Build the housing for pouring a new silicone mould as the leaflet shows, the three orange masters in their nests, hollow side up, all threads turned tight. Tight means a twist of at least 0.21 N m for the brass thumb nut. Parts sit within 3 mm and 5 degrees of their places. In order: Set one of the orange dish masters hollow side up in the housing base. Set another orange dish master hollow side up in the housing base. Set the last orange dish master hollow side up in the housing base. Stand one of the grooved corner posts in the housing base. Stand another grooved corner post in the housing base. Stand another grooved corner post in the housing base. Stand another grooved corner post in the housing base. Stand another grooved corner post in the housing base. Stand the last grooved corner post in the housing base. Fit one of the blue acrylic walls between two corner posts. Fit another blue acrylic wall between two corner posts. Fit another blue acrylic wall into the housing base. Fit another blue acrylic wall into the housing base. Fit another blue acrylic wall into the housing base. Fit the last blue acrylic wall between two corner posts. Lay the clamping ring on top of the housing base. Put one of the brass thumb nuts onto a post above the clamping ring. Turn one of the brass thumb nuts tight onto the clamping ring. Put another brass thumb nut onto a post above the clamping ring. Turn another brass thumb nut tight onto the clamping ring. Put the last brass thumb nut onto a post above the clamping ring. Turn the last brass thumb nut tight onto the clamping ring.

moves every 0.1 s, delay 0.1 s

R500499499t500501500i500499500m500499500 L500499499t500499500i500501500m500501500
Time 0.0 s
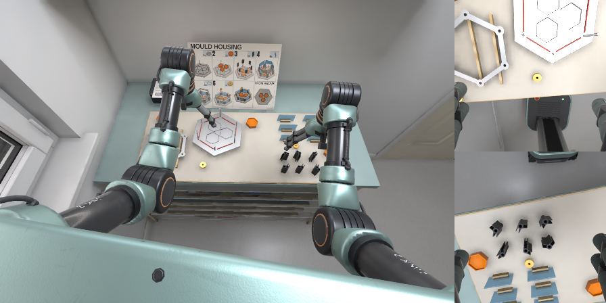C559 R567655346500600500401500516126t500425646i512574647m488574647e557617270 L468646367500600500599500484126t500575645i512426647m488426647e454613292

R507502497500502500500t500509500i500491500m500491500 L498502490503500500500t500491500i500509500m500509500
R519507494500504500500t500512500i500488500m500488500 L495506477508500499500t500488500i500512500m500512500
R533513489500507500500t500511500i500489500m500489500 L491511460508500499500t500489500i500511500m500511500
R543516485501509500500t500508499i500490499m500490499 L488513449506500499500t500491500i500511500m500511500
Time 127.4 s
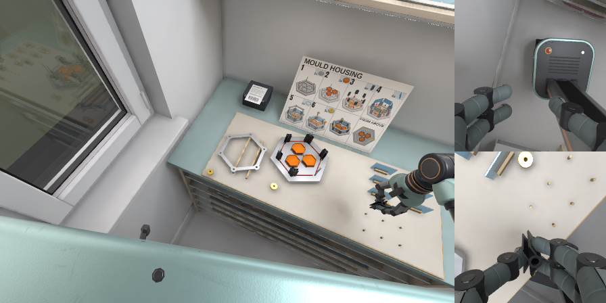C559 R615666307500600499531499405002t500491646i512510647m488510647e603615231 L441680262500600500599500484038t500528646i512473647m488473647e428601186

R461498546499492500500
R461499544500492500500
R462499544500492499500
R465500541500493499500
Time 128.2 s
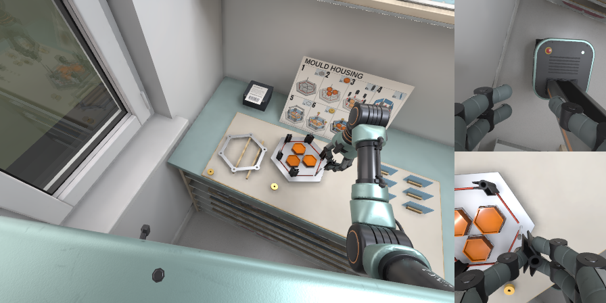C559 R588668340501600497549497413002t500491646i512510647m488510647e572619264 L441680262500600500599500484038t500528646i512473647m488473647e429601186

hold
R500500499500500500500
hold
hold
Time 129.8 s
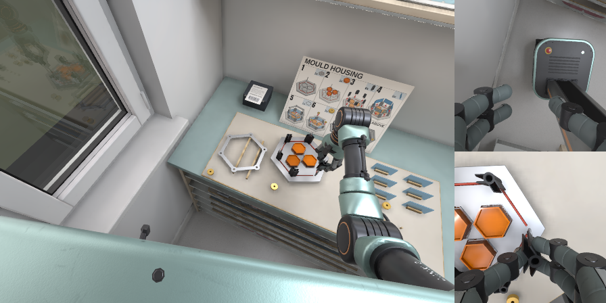C559 R586675342504600495550494413002t500491646i512510647m488510647e569619266 L441680262500600500599500484038t500528646i512473647m488473647e428601186

R499505499
R499505499
R500504499
R500504499
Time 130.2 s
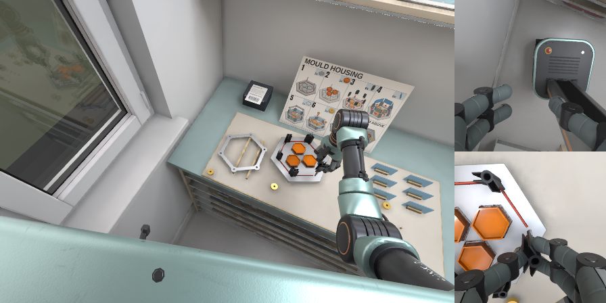C559 R586678342504600495550494413002t500491646i512510647m488510647e569619266 L441680262500600500599500484038t500528646i512473647m488473647e428601186

R500504499
R500505499
R500505499
R499504499
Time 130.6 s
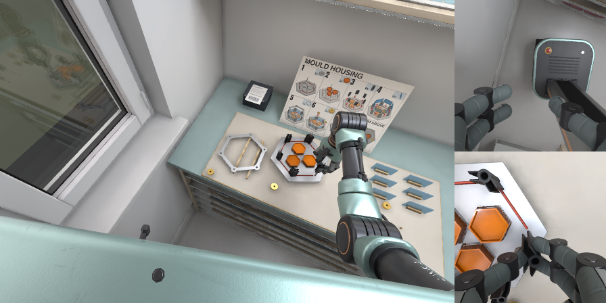C559 R586680342504600495550494413002t500491646i512510647m488510647e569619266 L441680262500600500599500484038t500528646i512473647m488473647e428601186

R499504499
R500505498
R500505499
R500505499
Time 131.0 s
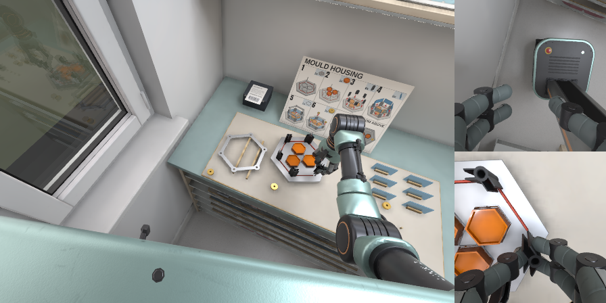C559 R586683342504600495550494413002t500491646i512510647m488510647e569619266 L441680262500600500599500484038t500528646i512473647m488473647e428601186

R500504499
R500504499
R500505499
R499504499
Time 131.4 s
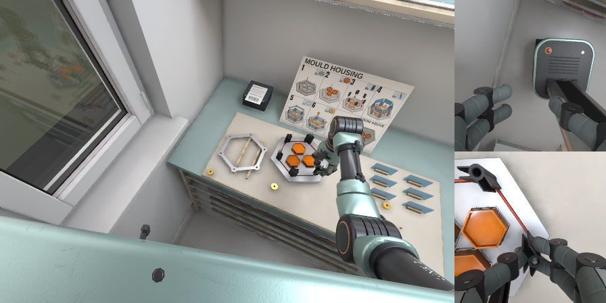C559 R586685342504600495550494413002t500491646i512510647m488510647e569618267 L441680262500600500599500484038t500528646i512473647m488473647e428601186

R499504499
R500505499
R500505499
R500505499
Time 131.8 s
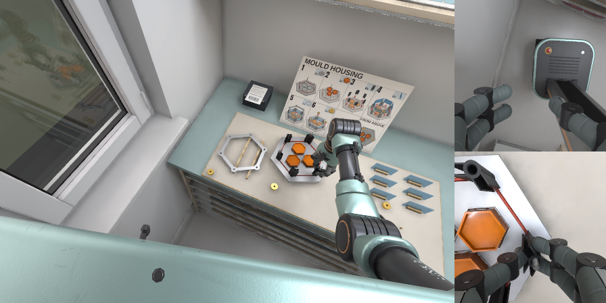C559 R586688342504600495550494413002t500491646i512510647m488510647e569618267 L441680262500600500599500484038t500528646i512473647m488473647e428601186

R500504499
R500502499
R499501499
R499502499
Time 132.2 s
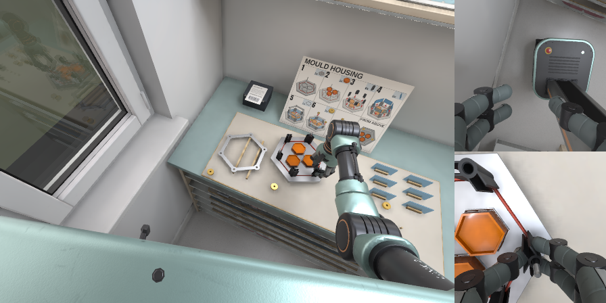C559 R586689342504600496550494413002t500491646i512510647m488510647e569618268 L441680262500600500599500484038t500528646i512473647m488473647e428601186

hold
R500499499
hold
hold
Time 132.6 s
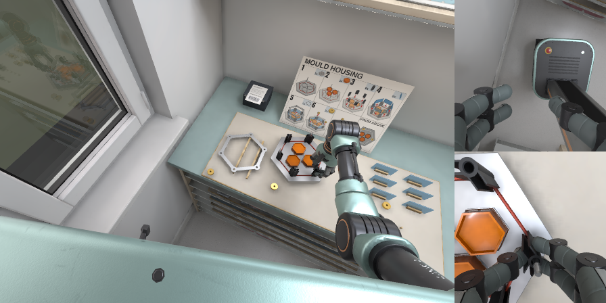C559 R586689342504600496550494413002t500491646i512510647m488510647e569618268 L441680262500600500599500484038t500528646i512473647m488473647e428601186

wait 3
Rt500508497i500493497m500494498
Rt500501500i500499500m500499500
Rt500498500i500502500m500502500
Rt500497500i500503500m500503500
Rt500496499i500504499m500504499
Rt500492500i500508500m500508500
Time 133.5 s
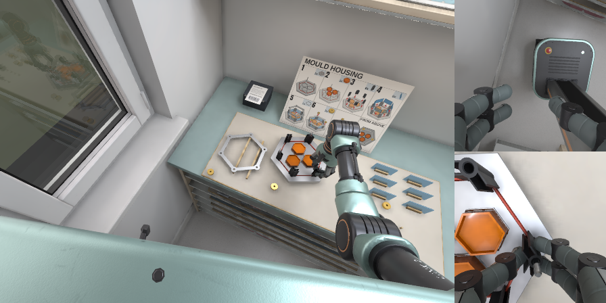C559 R586689342504600495550494413008t500488646i512512647m488512647e569618268 L441680262500600500599500484038t500528646i512473647m488473647e428601186

Rt500491500i500511500m500511500
Rt500493500i500510500m500510500
Ri500504500m500504500
Ri500499500m500499500
